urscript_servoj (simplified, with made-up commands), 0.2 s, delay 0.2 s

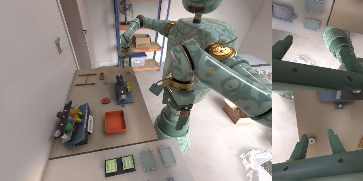R joints 99 63 -107 125 114 -95 -14, 372 -271 1022, -1 0 -100, 97 25 -1, 45. L joints 71 87 -44 130 158 -139 98, 301 380 1176, 0 0 -100, 0 -100 0, 110. Torso joints 402. Base. Camera 491 655 1528, -16 -76 -63, -98 20 2
right: servoj([1.7361, 1.0920, -1.8625, 2.1731, 1.9836, -1.6511, -0.2478])
right: rq_move(150)
left: servoj([1.2452, 1.5138, -0.7677, 2.2709, 2.7496, -2.4233, 1.7173])
left: rq_move(0)
set_torso([0.402])
set_base([0.000, 0.000, 0.0000])

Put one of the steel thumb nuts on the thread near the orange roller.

right: servoj([1.5654, 1.2645, -1.8684, 2.1360, 1.7890, -1.5197, -0.6773])
right: rq_move(139)
left: servoj([1.2453, 1.5128, -0.7679, 2.2707, 2.7498, -2.4245, 1.7186])
set_base([0.000, 0.000, -0.0005])
